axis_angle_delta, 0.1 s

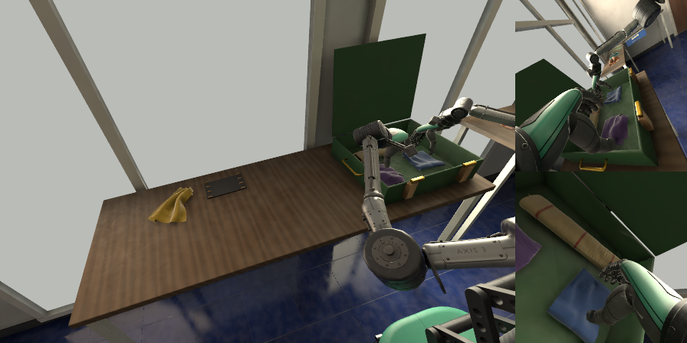R 621 -130 58, -18 -2 -98, 98 10 -18, 70, tips 15 5 125, 21 89 125, 4 89 126, -12 90 121, -28 92 108. L 477 162 198, 11 -32 -94, -33 88 -34, 65, tips 15 -6 124, 21 -87 125, 4 -87 125, -12 -87 122, -28 -90 109. Base. Camera -30 735 700, 76 -16 -63, -27 -96 -8

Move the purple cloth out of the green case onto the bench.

right position: -0.3 0.2 2.4; rotation: 0.06 -1.00 0.00 3.2; gripper: 7.6; thumb: 0.0 -0.3 0.0; index: 0.0 0.3 0.0; middle: 0.0 0.3 0.0; ring: 0.0 0.3 0.0; little: 0.0 0.1 0.0
left position: 0.0 0.0 0.0; gripper: 6.6; thumb: 0.0 0.0 0.0; index: 0.0 0.0 0.0; ring: 0.0 0.0 0.0; little: 0.0 0.1 0.0
